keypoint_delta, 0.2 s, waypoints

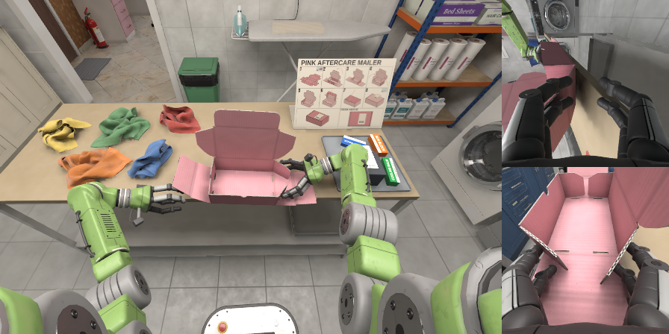R 120 658 455, -88 47 -6, -7 0 100, 124, tips 18 -71 146, 18 68 146, -18 52 146, -18 -56 146. L -247 647 366, 85 47 23, -47 88 -4, 39, tips 19 28 147, 18 -27 146, -18 -27 146, -18 28 146. Base. Head -3 52. Camera 1508, 0 78 62, 100 0 0

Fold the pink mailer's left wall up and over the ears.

R499504499500501515500502485t500502501i500498501m500500501r500503500 L512475515491515491503512475t500500500i500500500m500499500r500500500 B500500500
